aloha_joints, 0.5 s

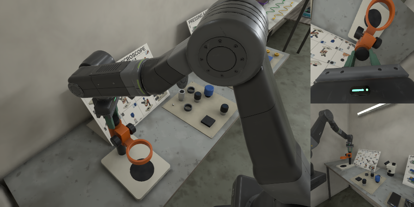R joints 4 41 69 0 69 165, 621 -108 1009, 0 0 -100, -19 98 0, 40. Torso joints 472. Base. Camera 313 274 1564, 25 -65 -72, -94 -33 -3
[0.077, 0.724, 1.210, 0.000, 1.207, 2.874, 0.37, 0.472, 0.000, 0.000, 0.000]

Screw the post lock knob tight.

[0.077, 0.725, 1.209, 0.000, 1.210, 2.931, 0.49, 0.472, 0.000, 0.000, 0.000]
